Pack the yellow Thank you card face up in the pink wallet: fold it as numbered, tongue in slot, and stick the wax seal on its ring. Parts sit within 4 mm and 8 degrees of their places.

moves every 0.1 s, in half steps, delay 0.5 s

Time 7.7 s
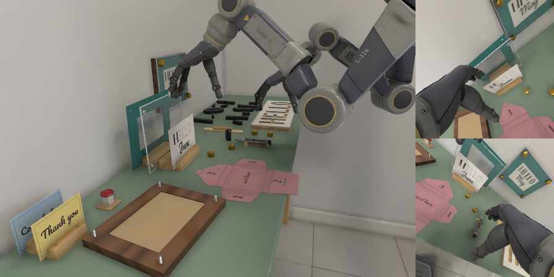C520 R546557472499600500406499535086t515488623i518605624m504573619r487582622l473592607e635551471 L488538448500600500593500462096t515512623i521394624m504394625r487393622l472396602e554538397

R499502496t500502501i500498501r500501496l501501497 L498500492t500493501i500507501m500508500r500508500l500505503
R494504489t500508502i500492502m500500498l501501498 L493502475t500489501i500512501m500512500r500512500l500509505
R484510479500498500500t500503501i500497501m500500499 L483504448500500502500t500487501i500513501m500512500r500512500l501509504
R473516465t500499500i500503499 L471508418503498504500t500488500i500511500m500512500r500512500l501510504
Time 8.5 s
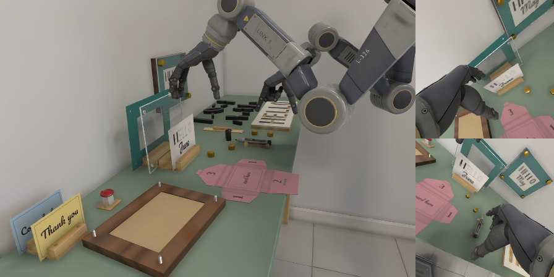C520 R545558471499600500406499535064t515492624i515598626m506543574r490540567l479539560e633551473 L487539445500600500592500462084t515503624i521405626m504403625r488403622l472402606e555539395

R462522455500498500500 L435512401502498508500t500491500i500512500m500512500r500511500l500510500
R460522455 L425512409504498507500t500492500i500506500m500505500r500505500l500505500
R463524456 L420510414503498505500t500497500i500504500m500504500r500504500l500505500
R471524465 L420510418501498506500t500497500l500502500
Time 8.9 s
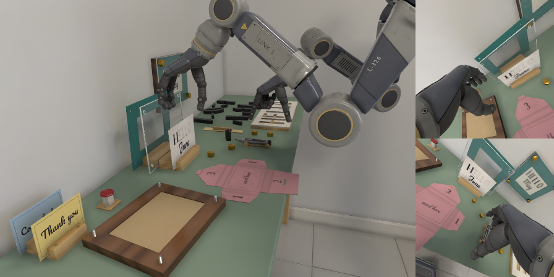C520 R536563460499600500406499533068t515489624i515602625m506543574r490540566l479539559e624551481 L476542420497600502593504463051t515486625i521420626m504420625r488420622l473420610e556542386

R481526475500498502500 L421510420502500508500t500497499i500504499m500503499
R491532487 L420510418502498508500t500498500i500501500m500501500
R499536494 L418510417502498508500i500499500
R502538500 L418512415502498508500m500499500
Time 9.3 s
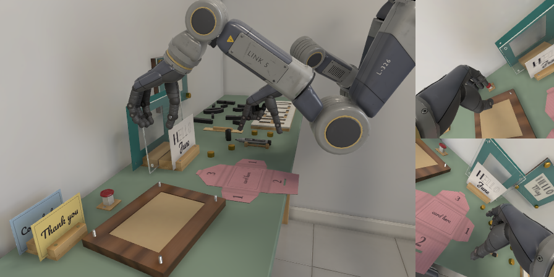C520 R528568452499600501405499533068t515489624i515602625m506543574r490540566l479539559e612548485 L462545402492600504593508464031t515477625i521431626m504430625r488430622l473428609e551540381

R502538502 L423518424501498506500
R502538502e511502502 L438528443501498506500
R502532502 L454540466
R502522502 L473552489
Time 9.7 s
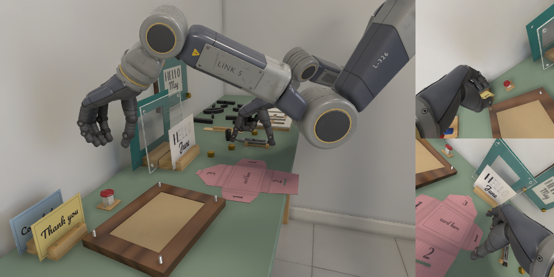C520 R524575447499600501405498532068t515489624i515602625m506543574r490540566l479539559e610547484 L444547384488599505593513465026t515474624i521433625m504433625r488432622l472430609e541533375

R504512501 L487552505500500502500
L493540507
L497522505
L501508504
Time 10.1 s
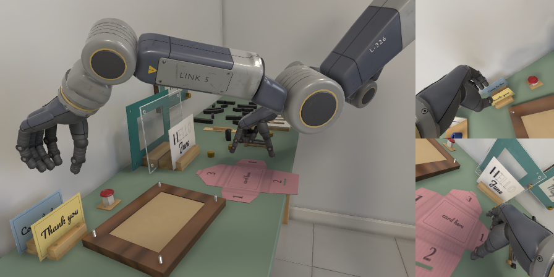C520 R524583447499600501405498532068t515489624i515602625m506543574r490540566l479539559e613548484 L428553368485599506593517466027t515474625i521432625m504432625r488432622l472430609e532524369

hold
hold
hold
hold
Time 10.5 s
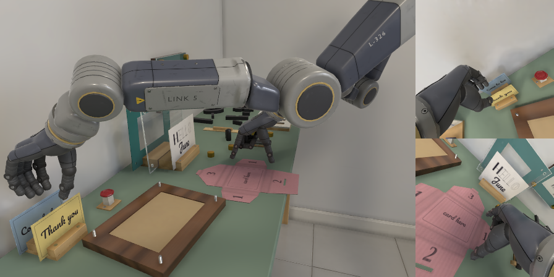C520 R524586447499600501405498532068t515489624i515602625m506543574r490540566l479539559e614548483 L424563368484598506592517466027t515474625i521432625m504432625r488432622l472430609e531522368

hold
R502500502 L505496503
L507494503
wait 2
R502498502
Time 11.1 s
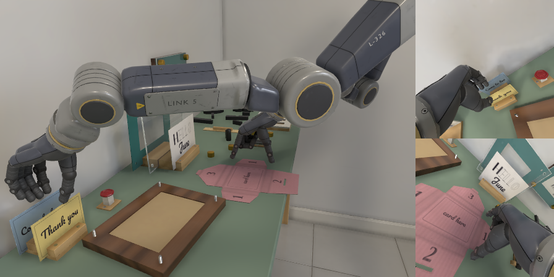C520 R524585447498600501405498532068t515489624i515602625m506543574r490540566l479539559e614548483 L424564368484598506592517466027t515474625i521432625m504432625r488432622l472430609e531523368

L502498502
R502506502 L501508504
R505514503498500500500 L499522506500502500500
R505518503 L499532506
R502518502 L501534504
R502514500 L503532504
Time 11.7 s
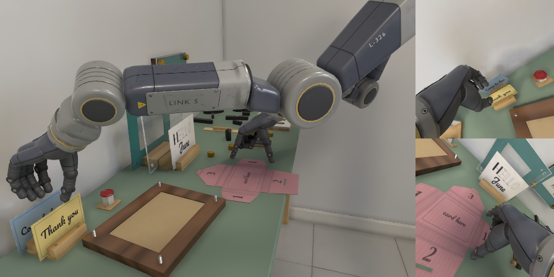C520 R524586447499600501405498532068t515489624i515602625m506543574r490540566l479539559e614548483 L425563369484598506592517466027t515474625i521432625m504432625r488432622l472430609e532523368

R502512500 L502526502
R502508502 L504514501
L504502501
hold
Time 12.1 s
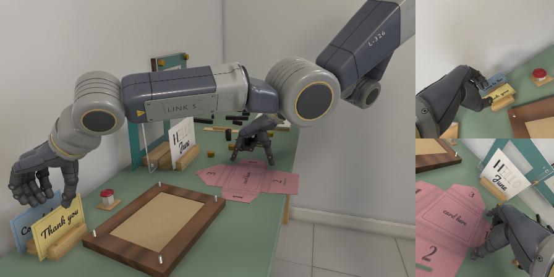C520 R524589447499600500405499532068t515489624i515602625m506543574r490540566l479539559e616549483 L424570370484599507592517465027t515474625i521432625m504432625r488432622l472430609e531522368

Rt500501500 Lt500497500i500503500m500502500r500503500l500503500
Ri500503499 Lt500494500i500505500m500504500r500505500l500505500
Rt500502501 Li500505500m500504500r500505500l500505500
Lt500495500i500506500m500504500r500505500l500505500
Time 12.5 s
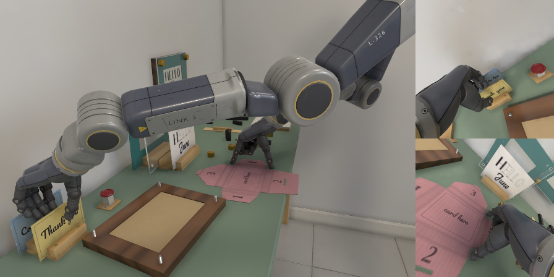C520 R524591447498600500405499532069t515489623i515602625m506543574r490540566l479539559e616549483 L424574370484598507592517465027t515474625i521432625m504432625r488432622l472430609e531522368

Lt500495500i500506500m500504500r500505500l500505500
Lt500495500i500506500m500504500r500505500l500505500
Ri500499500 Lt500495500i500506500m500505500r500505500l500506500
Rt500503500 Lt500495500i500506500m500505500r500505500l500506500
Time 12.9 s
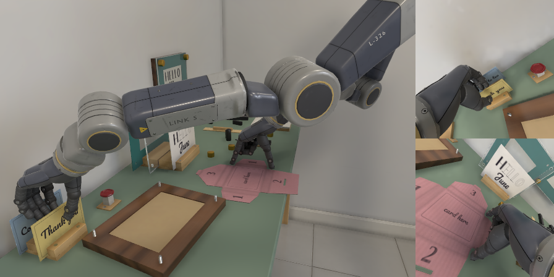C520 R524591447499600500405499532070t515489623i515605624m506543574r490540566l479539559e616549483 L424574370484598507592517465017t515469625i521437626m504436625r488437622l472435609e531522368

Rt500503501 Lt500495500i500506500m500505500r500505500l500506500
Lt500495499m500505500r500505500
Lt500499500i500502499m500505500
Ri500504499 Lt500497499i500505499m500499500r500501499l501504500
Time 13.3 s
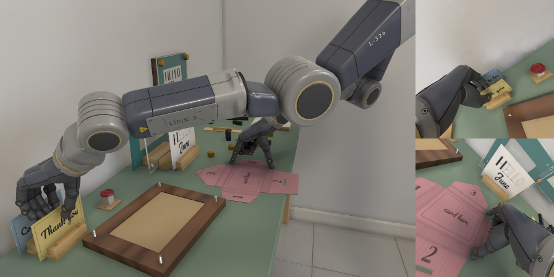C520 R524591447499600500405499532070t515489623i515604624m506543574r490540566l479539559e616549483 L424574370484598507592517465006t515464625i521444626m504441625r488442622l472441609e531522368

Lt500492497i500506498m500499499r500502499l501504500
Ri500504498 Lt501487496i499507498m500501499
Lt501486495i499508497m500502499
Lr501503499
